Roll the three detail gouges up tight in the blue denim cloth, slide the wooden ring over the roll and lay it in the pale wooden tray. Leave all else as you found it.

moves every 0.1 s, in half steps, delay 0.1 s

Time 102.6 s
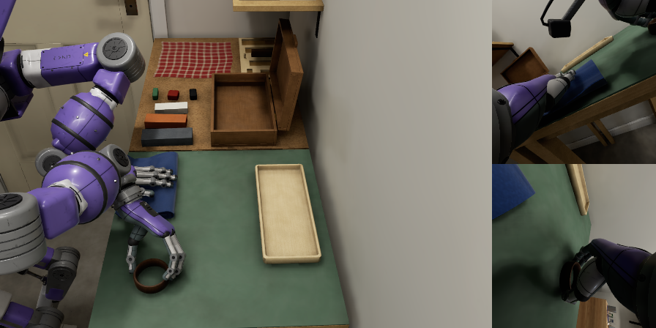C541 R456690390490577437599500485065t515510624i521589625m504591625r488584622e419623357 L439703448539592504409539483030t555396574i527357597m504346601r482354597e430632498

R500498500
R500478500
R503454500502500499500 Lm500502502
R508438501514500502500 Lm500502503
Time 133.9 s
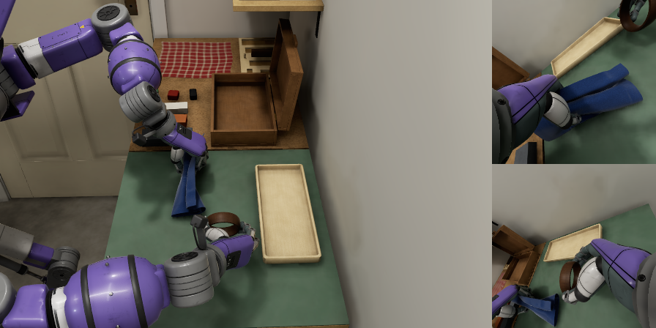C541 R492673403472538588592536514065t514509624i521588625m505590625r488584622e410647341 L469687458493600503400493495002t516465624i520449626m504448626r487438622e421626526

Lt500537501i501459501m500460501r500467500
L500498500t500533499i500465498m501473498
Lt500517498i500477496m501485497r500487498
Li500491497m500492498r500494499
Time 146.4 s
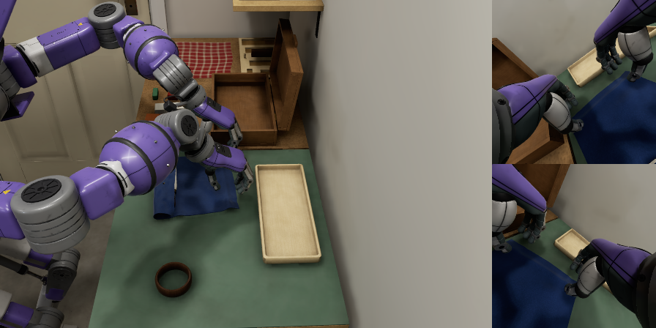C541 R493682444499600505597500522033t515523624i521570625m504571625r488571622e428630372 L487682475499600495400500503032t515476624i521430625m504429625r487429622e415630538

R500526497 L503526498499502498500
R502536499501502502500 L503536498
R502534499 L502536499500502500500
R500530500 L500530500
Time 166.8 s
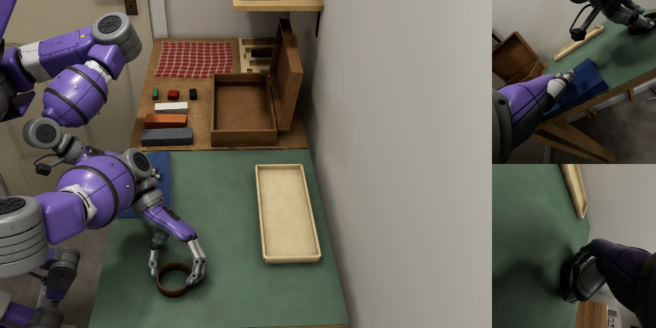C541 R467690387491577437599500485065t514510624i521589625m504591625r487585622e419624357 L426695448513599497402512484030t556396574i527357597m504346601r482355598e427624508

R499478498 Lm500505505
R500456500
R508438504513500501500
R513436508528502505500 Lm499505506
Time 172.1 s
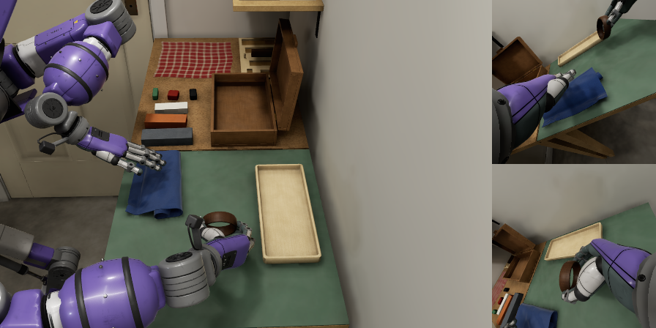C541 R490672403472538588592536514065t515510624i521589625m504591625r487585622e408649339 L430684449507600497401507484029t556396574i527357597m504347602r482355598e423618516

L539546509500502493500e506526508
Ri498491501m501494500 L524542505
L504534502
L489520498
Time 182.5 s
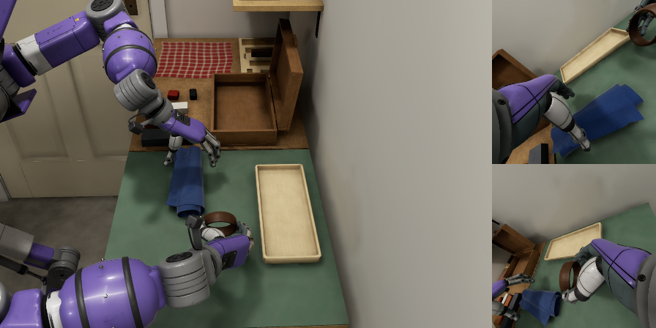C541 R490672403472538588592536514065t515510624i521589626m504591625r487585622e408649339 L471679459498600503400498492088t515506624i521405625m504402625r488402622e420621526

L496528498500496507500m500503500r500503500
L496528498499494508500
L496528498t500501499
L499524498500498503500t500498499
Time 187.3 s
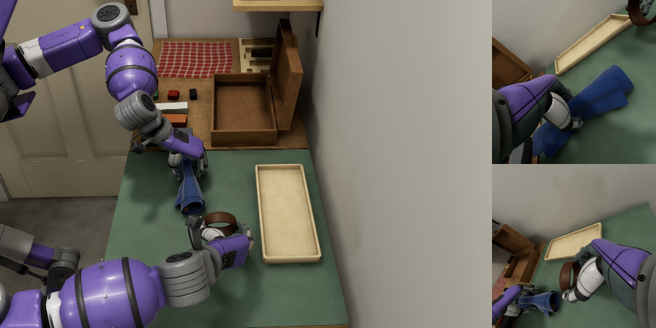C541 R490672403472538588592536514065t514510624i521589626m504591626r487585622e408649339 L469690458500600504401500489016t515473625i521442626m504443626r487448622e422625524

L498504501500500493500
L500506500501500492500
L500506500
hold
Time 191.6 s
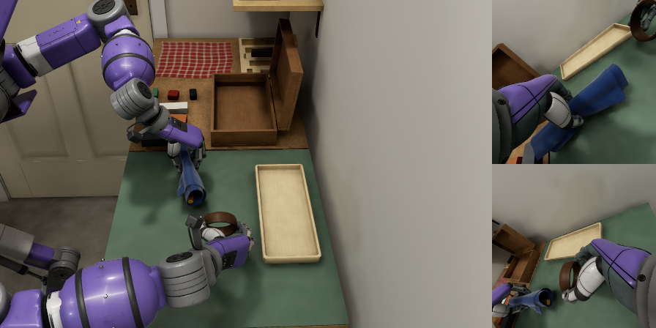C541 R490673403472538588592536514065t515510625i521589626m504591626r487585622e408649339 L469681458500600504401500488010t517471625i520443626m504447625r487450623e420621525

L498444501500508500500
L500452500500508500500
L500466500498506501500e491482504
L500480500498504501500
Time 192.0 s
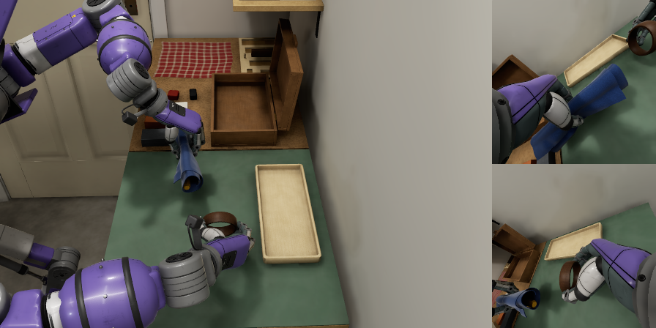C541 R490672403472538588592536514065t515510625i521589626m504591626r487585622e408649339 L469671458500600504400501493010t517471625i520444626m504447625r487450623e418617526

L500492500500502500500
hold
hold
L500500500
hold
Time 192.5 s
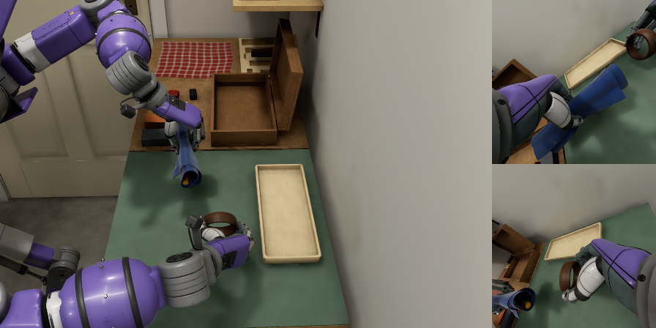C541 R490673403472538588592536514065t515510625i521589626m504591626r487585622e408649339 L469668458500600503400500495010t517471625i520444626m504447625r487450623e417615526

R492498503500506500500
R480496510501514502500
R463494517500524503500
R450490523500534503500
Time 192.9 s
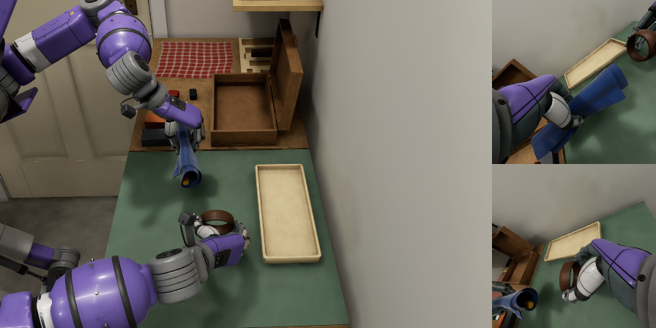C541 R487672405478537590593537508065t515510625i521589626m504591626r487585622e405648337 L469668458500600503400500495010t517471625i520444626m504447625r487450623e417615526

R443488527500538503500
R441488528501538504500
R442488529502536506500
R444488528501536504500
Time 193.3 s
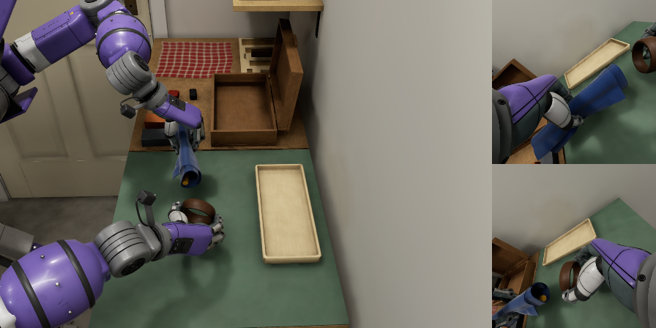C541 R477670410502538593590539482065t514510625i521589626m504591626r487585622e392643328 L469668458500600503400500495010t517471625i520444626m504447625r487450623e417615526

R448490530501534504500
R450490536501534504500
R461490538502528503500
R477494536503518500500
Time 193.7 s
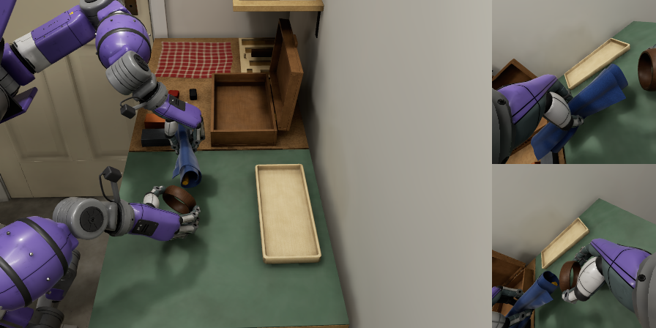C541 R467667417523538590583541461065t514510625i521589626m504591626r487585622e387640326 L469668458500600503400500495010t517471625i520444626m504447625r487450623e417615526

R492498530503506500500e523494511
R498502518e516490508
R500500510e508494504
hold
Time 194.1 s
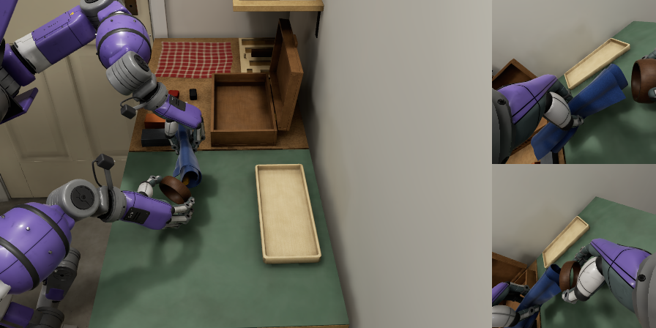C541 R465667423527536589580542458065t514510625i521589626m504591626r487585622e391639327 L469668458500600503400500495010t518471625i520444626m504447625r487450623e417615526

hold
hold
hold
Re500512500 Le502500499
Re500524500
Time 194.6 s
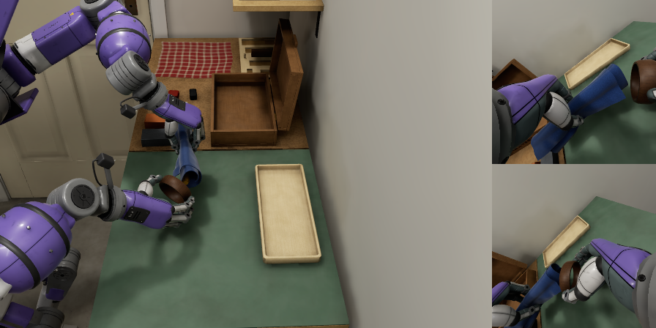C541 R465667423527536589581542458065t514510625i521589626m504591626r487585622e391639328 L469668458500600503400500495010t518471625i520444626m504447625r487450623e417616526

Re502534499
Re500536500 Le499500498
Re501540502
Re501532502
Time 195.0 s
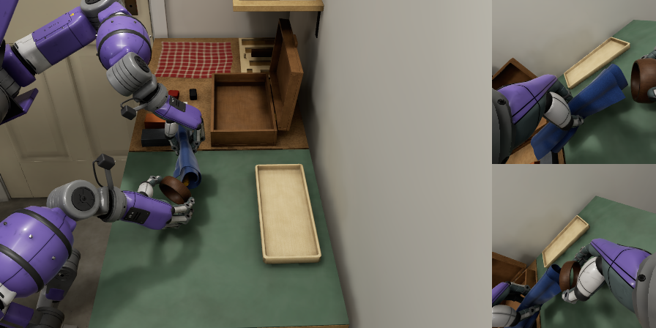C541 R465667423527536589580542458065t514510625i521589626m504591626r487585622e392645328 L469668458500600503400500495010t518471625i520444626m504447625r487450623e417616526

Re502536503
R501500502502500499500e501540504
Re502536506
Re502538506
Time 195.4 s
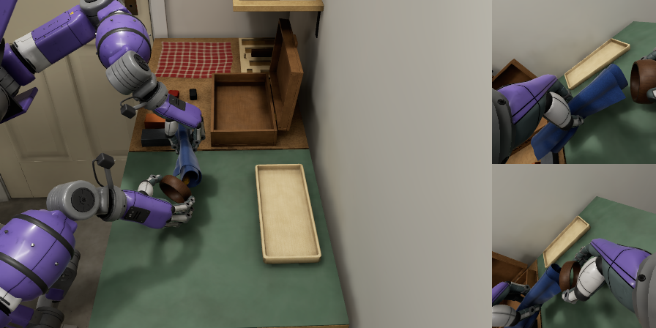C541 R465667423527536589581542458065t514510625i521589626m504591626r487585622e392653328 L469668458500600503400500495010t518471625i520444626m504447625r487450623e417615526

R498502504e504538509
R498502511503502498500e505532511
R498502514506502498500e506520508
R499502513507500500500e504514505
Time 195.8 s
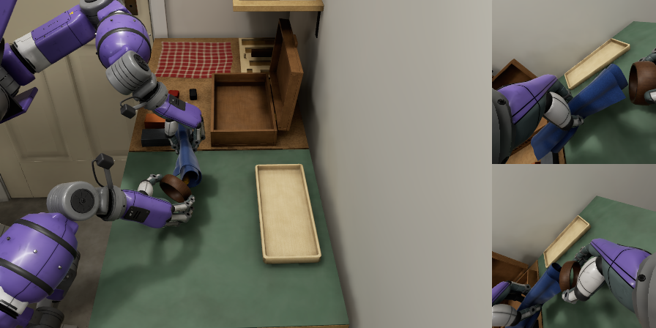C541 R465667424528535589581542458065t514510625i521589626m504591626r487585622e393660330 L469668458500600503400500495010t518471625i520444626m504447625r487450623e417615526

R503502510509500499500e501512504
R506502508509500496500
R509502506510498497500
R512502503512496496500
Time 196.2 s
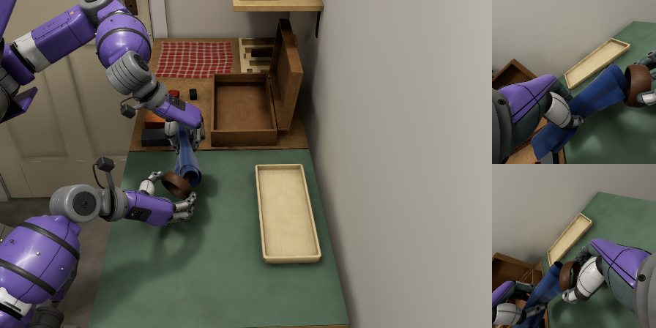C541 R465667426529528591581543461065t514510625i521589626m504591626r487585622e393663331 L469668458500600503400500495010t518471625i520444626m504447625r487450623e417615526

R514500502512496496500
R514500502512496496500
R516500501514492495500
R518498502515488494500
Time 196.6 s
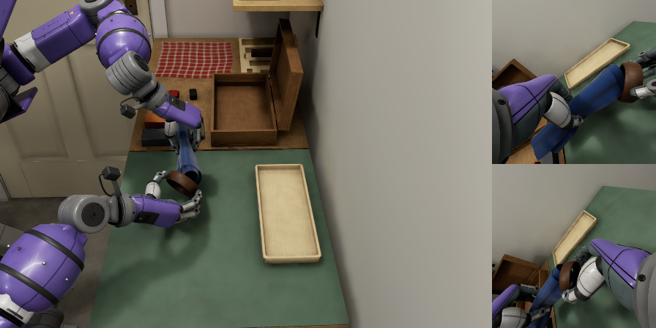C541 R468667427526519595584544468065t514510625i521589626m504591626r487585622e392665331 L469668458500600503400500495010t518471625i520444626m504447625r487450623e417615526

R517498500515484494500
R516496501513482493500
R514494502510482493500
R512494503505480494500
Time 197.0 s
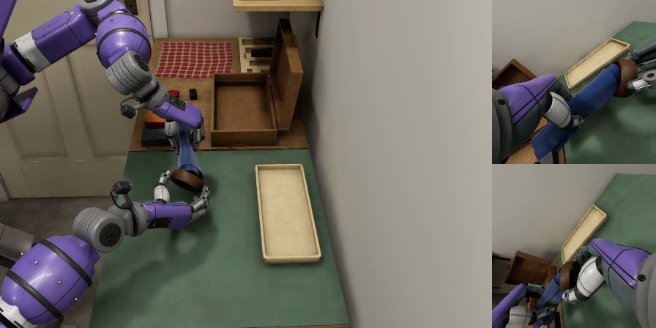C541 R472666428513508599589542484065t514510625i521589626m504591626r487585622e392664331 L469668458500600503400500495010t518471625i520443626m504447625r487451623e417615526

R509494506501480494500 Lr500502499
R507492507496480495500
R504490509490480497500
R504488512482478496500
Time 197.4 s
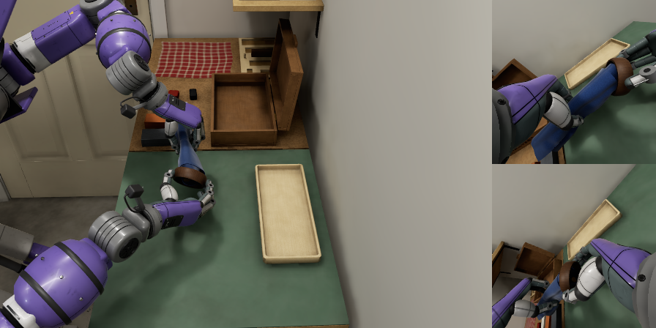C541 R473665429501509600592539496065t514510625i521589626m504591626r487585622e394663332 L469668458500600503400500495010t518471625i520443626m504448625r487451623e417615526

R503490515475478496500
R501490519470480497500t502515499i500492500m500493499
R501492522466480497500
R503494525462482498500e551464533
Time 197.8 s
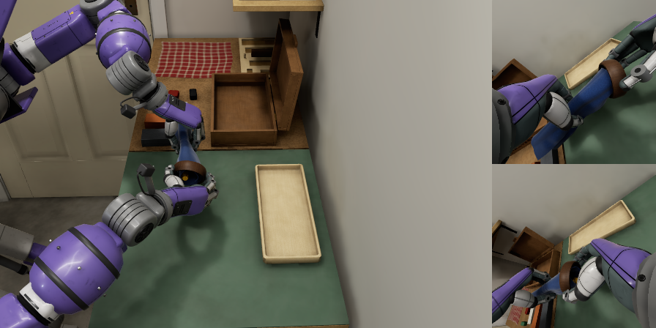C541 R473663432486527595593537503065t514510625i521589626m504591625r487585622e401661336 L469668458500600503400500495010t517471625i520443626m504448625r487451623e417615526

R504494529459482498500
R505494534459482498500
R504494526467486499500
R503498515
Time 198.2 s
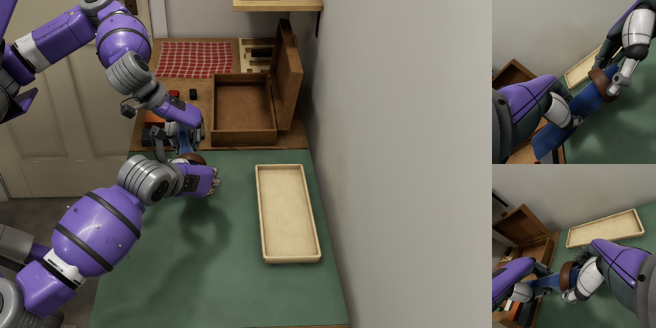C541 R473663438475552581593537505065t515510625i521589625m504591625r487585622e412654343 L469668458500600503400500495010t517471625i520443626m504448625r487451623e417615526

R501500502494498499500
hold
hold
hold
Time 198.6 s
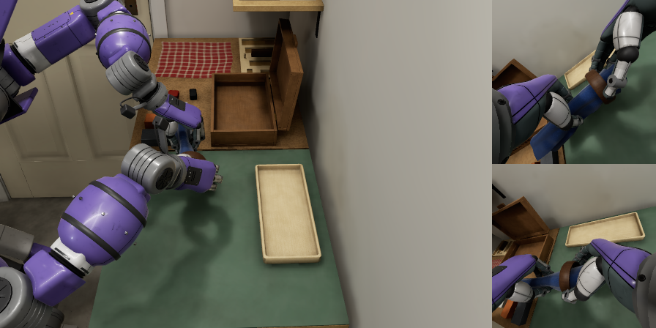C541 R473663438473556578593538505065t515510625i521589625m504591625r487585622e415652346 L469668458500600503400500495010t517470625i520443626m504448625r487451623e417615526

hold
hold
hold
hold
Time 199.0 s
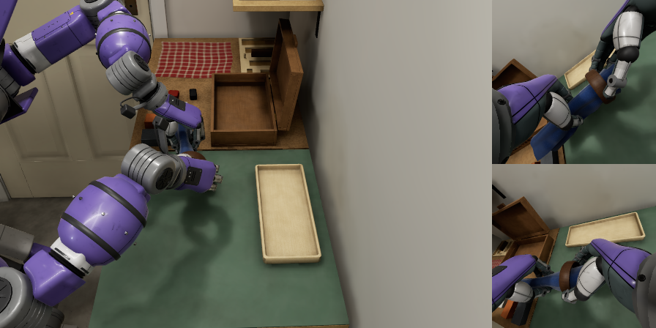C541 R473663438473556578593537505065t515510625i521589625m504591625r487585622e415652346 L469668458500600503400500495010t517470625i520443626m504448625r487451623e417615526

R496502515
R493504527
R491504536
R490504537
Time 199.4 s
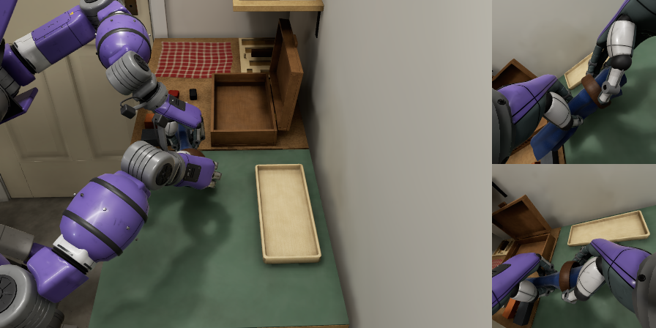C541 R472664442473556578593538505065t515510625i521589625m504591625r487585622e416652347 L469668458500600503400500495010t517470625i520443626m504448625r487451623e417615526

R490504534
R493504527
R496502518
Rt501516498m500495500
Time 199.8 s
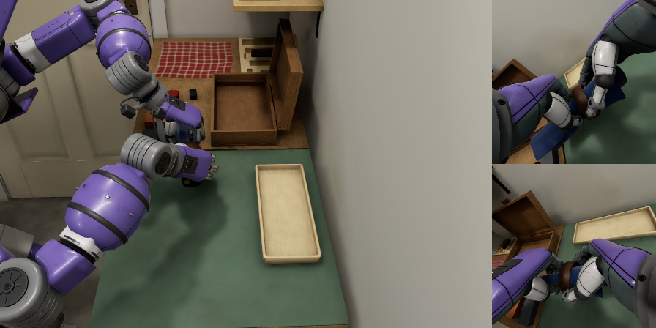C541 R471665449473556578593537505065t515510625i521589625m504591625r487585622e418652351 L469668458500600503400500495010t517470625i520443626m504448625r487451623e417615526

hold
hold
hold
hold
hold
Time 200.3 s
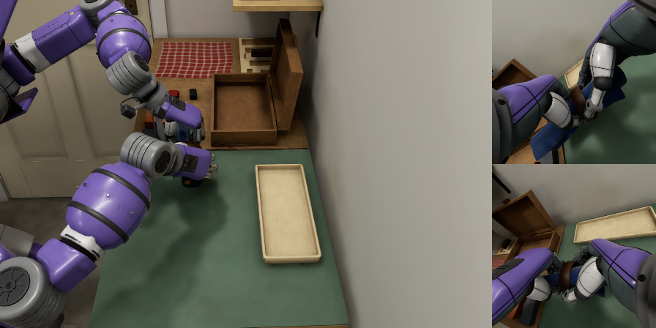C541 R471665449473556578593537505065t515511624i521590625m504591625r487585622e418652351 L469668458500600503400500495010t517470625i520443626m504448625r487451623e417615526

hold
hold
R500502500t501513499i500493500m500496499r500501500
R500504500t500502501i500499501m501500500r500506500
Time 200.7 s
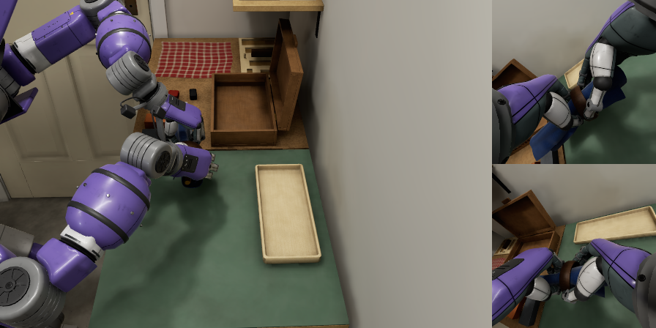C541 R471665449473556578593537505065t515511624i521590625m504591625r487585622e418652351 L469668458500600503400500495010t517470625i520443626m504448625r487451623e417615526

Rt500490501i500505501m500504500r500511500
R500504500t500486500i500507500m500506500r500512500
Rt500486499i500507499m500506500
R498504501t500493499i500503499m500503500
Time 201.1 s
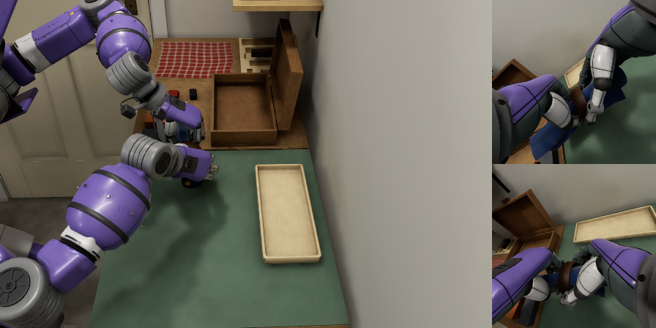C541 R471665449473556578593538505080t515500625i521595626m504596625r487596622e418652351 L469668458500600503400500495010t517470625i520443626m504448625r487451623e417615526

hold
R500502500
R502502499
R500500497
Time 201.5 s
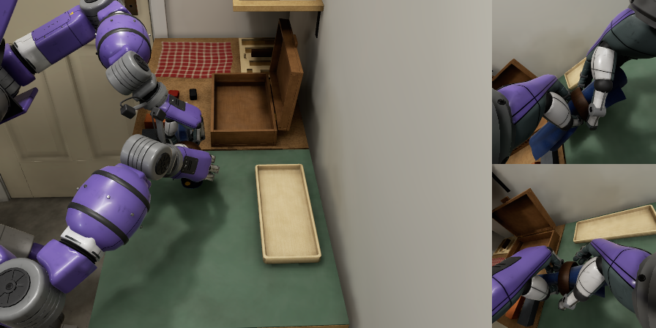C541 R471666449473556578593537505086t515496624i521597625m504598625r487598622e418653351 L469668458500600503400500495010t517470625i520443626m504448625r487451623e417615526

R499488486
R501472470 L500498500
R503458456
R503454446499500498500
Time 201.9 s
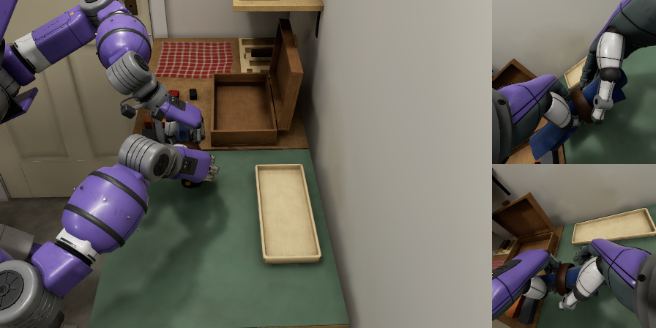C541 R471662445473556578593538505086t515496624i521597625m504598625r487598622e417652349 L469668458500600503400500495010t517470625i520443626m504448625r487451623e417615526

R504462433495498496500
R505474418491498494500 L502500499
R505490408487496492500e465482461 L519500492500502497500
R504500403485496489500 L539500482501502494500
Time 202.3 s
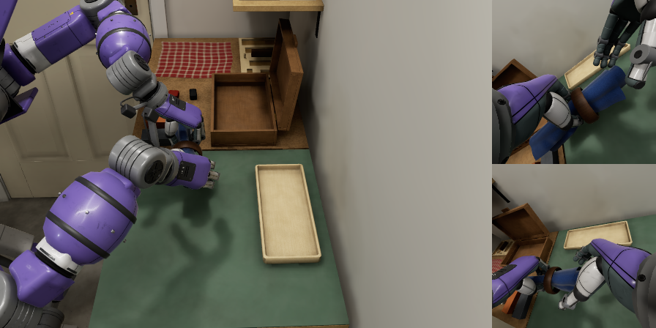C541 R472656430475561575594535504086t515496624i521597625m504598625r487598622e412648343 L470668458500600503400500495010t517470625i520443626m504448625r487451623e417615526

R504506403483496487500 L562500473500504493500
R504508403485496489500 L579500465499506491500
R504506403483496490500 L586500462499506488500e526514447
R504506403483496490500 L588502461501504487500e524512441
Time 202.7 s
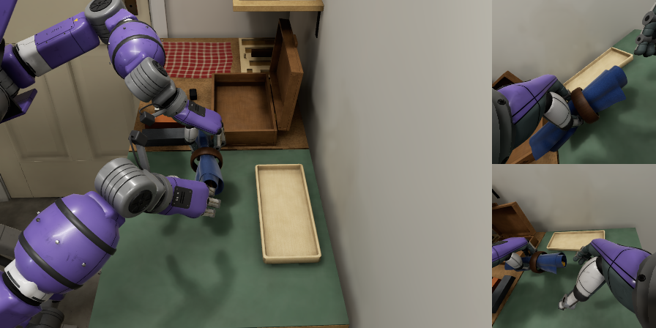C541 R472657409478571567596527503086t515496624i521597625m504598625r487598622e404647335 L484668452505600503400505498010t517470625i520443626m504448625r487450623e421618519

R505504400483496487500 L590504460499506486500e524518438
R504506403485496489500 L587506460498506487500e521524440
R505506405483498490500 L588510461498506487500e521528433
R504506406483498490500 L592512460499506486500
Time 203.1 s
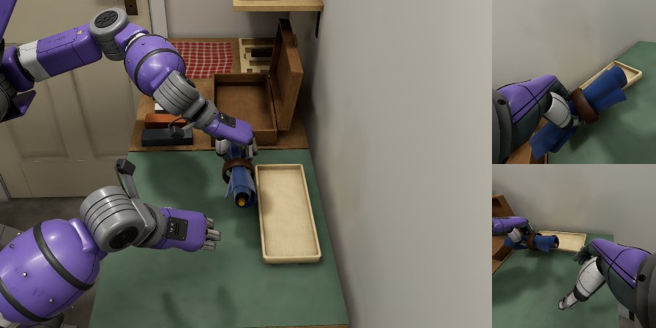C541 R473659388482580558598520503086t515496624i521597625m504598625r487598622e396646330 L502669443514599502401514502010t517470625i520444626m504448625r487450623e426621507

R504506423486498491500 L590514460499506486500
R503504446490498493500 L584512462499506488500
R501500474495498496500 L565508470500504490500
R500500490 L546506479499502491500
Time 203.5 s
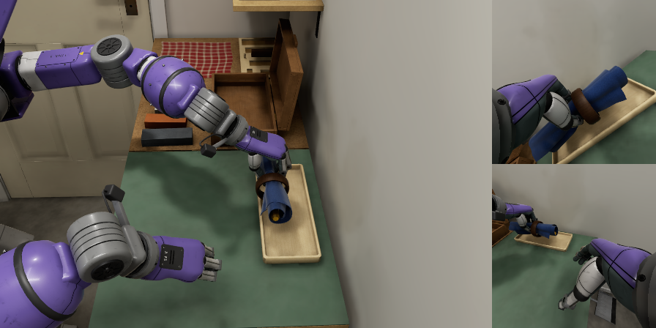C541 R474660373487586550599514503086t515496624i521597625m504598625r487598622e391645327 L520672435521598502402521506010t517470625i520443626m504448625r487450623e429630489

L528504487e497528462
L514502495e499522481
Le501510492
L502498499500500497500
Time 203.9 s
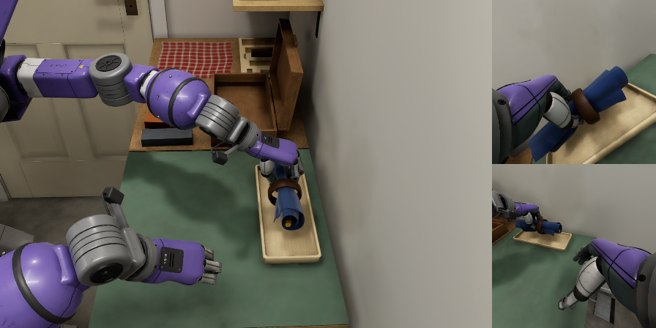C541 R474660373487586550599514503086t515496624i521597625m504598625r487598622e391645327 L525672433524597501403524507010t517470625i520443626m504448625r487450623e429635479

L500500500
hold
hold
hold
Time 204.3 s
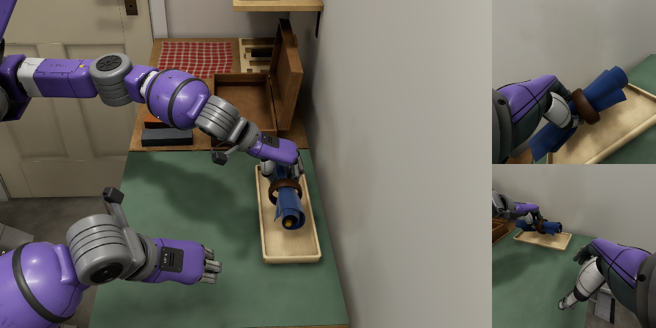C541 R474660373486586550599514503086t515496624i521597625m504598625r487598622e391645327 L525673433525597501403525507010t517470625i520444626m504448625r487450623e429636480

hold
hold
hold
Lm501505498
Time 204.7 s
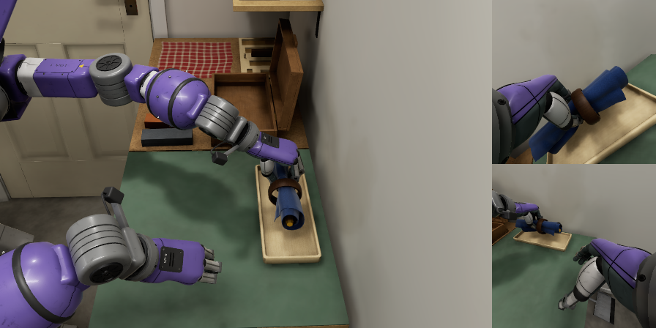C541 R474660373487586550599514503086t515496624i521597625m504598625r487598622e391645327 L525673433525597501403525507009t517469625i520444626m504448625r487450623e429636480

hold
hold
hold
hold
L500516500
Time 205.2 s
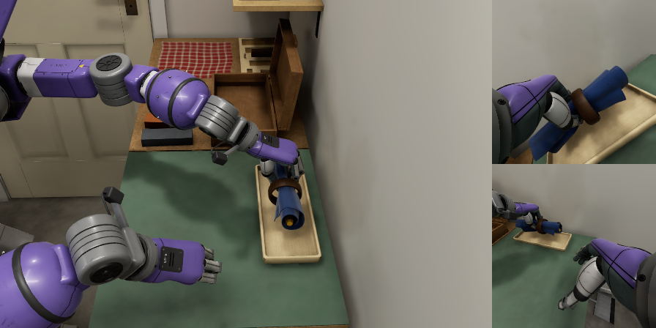C541 R474660373487586550599514503086t515496624i521597625m504598625r487598622e391645327 L525672433525597501403525507009t517469625i520444626m504448625r487450623e429635480

L500532500
L502544499
L503544500
L500538500
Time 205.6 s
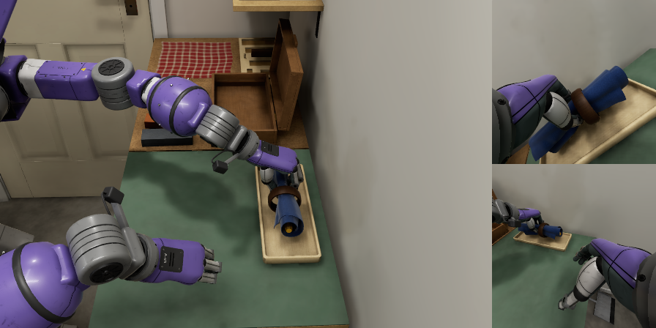C541 R474660373487586550599514503086t515496624i521597625m504598625r487598622e391645327 L526679433525597501403525507009t517469625i520444626m504448625r487450623e430638480

L500530500
L500520500
L500514500
L500508500
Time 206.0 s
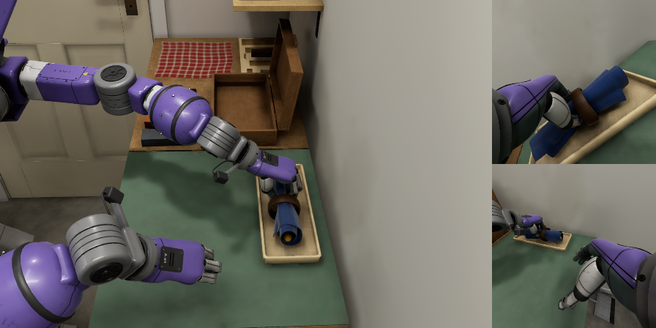C541 R474660373487586550599514503086t515496624i521597625m504598625r487598622e391645327 L526685433525597501403525507009t517469625i520444626m504448625r487450623e430642480

hold
L500502500
hold
hold
hold
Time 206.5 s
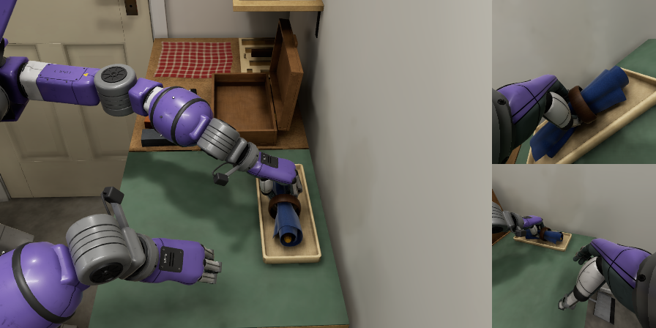C541 R474660373487586550599514503086t515496624i521597625m504598625r487598622e391645327 L526686433525597501403525507009t517469625i520444626m504448625r487450623e430643480

hold
Lt500483495i500510496m500501498r500499500
Lt499498499i501495500m499488501r500489501
Lt498515500i500480500m500479501r498470501
Lt499522500i500477500m500476500r500471500
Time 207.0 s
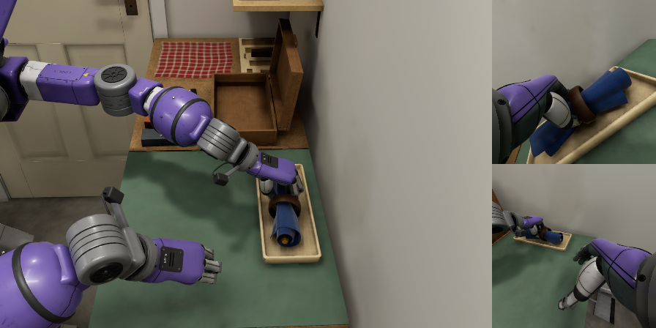C541 R474660373487586550599514503086t515496624i521597625m504598625r487598622e391645327 L526686433525597501403525507012t516468624i521441626m504442625r486444624e430643480

Lt499522500i499478499r501480498
Li500487499m500487499r502492498
Lt500504500m500492500r501495498
Li500498500
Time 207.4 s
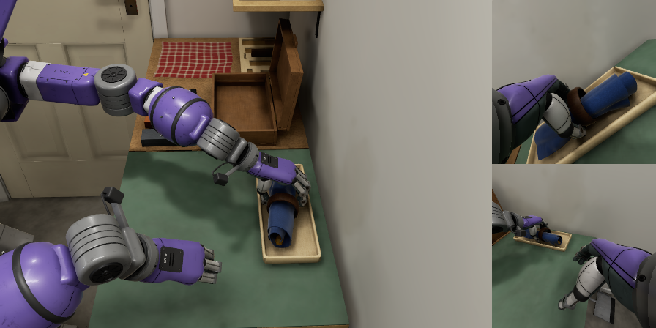C541 R474660373487586550599514503086t515496624i521597625m504598625r487598622e391645327 L526686433525597501403525507059t515491624i521416625m504419625r487419622e430643480

hold
Lt500499500
hold
L500498500
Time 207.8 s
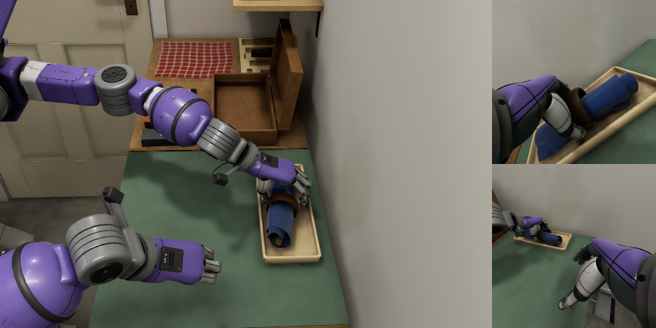C541 R474660373487586550599514503086t515496624i521597625m504598625r487598622e391645327 L526686433525597501403525507061t515491625i521415625m504416625r487416621e430643480

hold
L501498502
hold
L498498501
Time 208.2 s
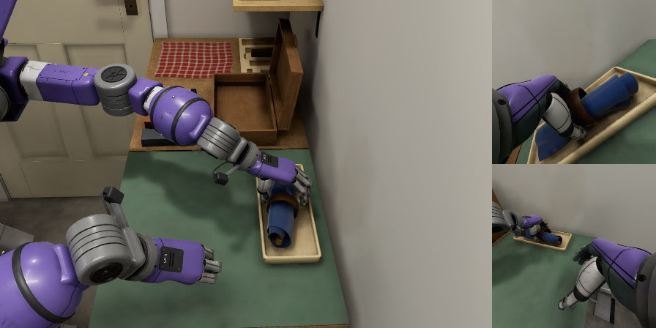C541 R474660373487586550599514503086t515496624i521597625m504598625r487598622e391645327 L526686433525597501403525507060t515491624i521415625m504416625r487416621e430643480

L498498501
hold
L500498500
hold
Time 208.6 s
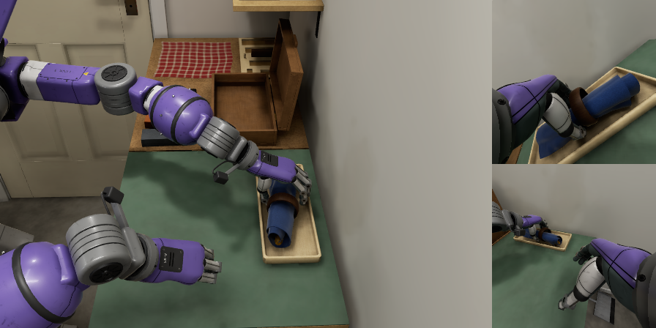C541 R474660373487586550599514503086t515496624i521597625m504598625r487598622e391645327 L526685433525597501403525507060t515491624i521415625m504416625r487416621e430642481

L500498500
hold
L498490501
L495472504
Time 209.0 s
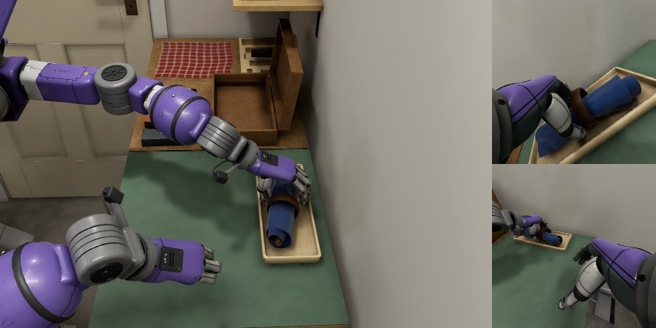C541 R474660373487586550599514503086t515496624i521597625m504598625r487598622e391645327 L526685433525597501403525507060t515491624i521415625m504416625r487416621e430642481

L492454506
L490446507
L480444510
L460442516
